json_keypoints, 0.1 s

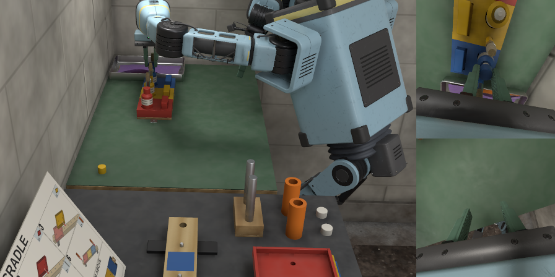R 300 141 141, 21 15 -97, 57 -82 0, 54. L 599 301 122, 0 1 -100, 73 69 0, 23. Base. Camera -816 1535 898, 58 -64 -50, -73 -68 3
{"right": {"points": [274.8, 122.9, 256.8, 279.0, 171.3, 140.9, 321.3, 110.1, 140.7]}, "left": {"points": [599.4, 300.7, 242.3, 614.5, 316.0, 122.3, 583.4, 286.6, 122.3]}, "base": [0.0, 0.0, 0.000]}

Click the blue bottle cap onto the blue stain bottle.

{"right": {"points": [274.8, 122.9, 256.8, 278.9, 171.3, 140.9, 321.2, 110.1, 140.8]}, "left": {"points": [599.1, 300.5, 239.7, 606.2, 308.2, 119.7, 591.2, 294.1, 119.7]}, "base": [0.1, 0.1, 0.000]}
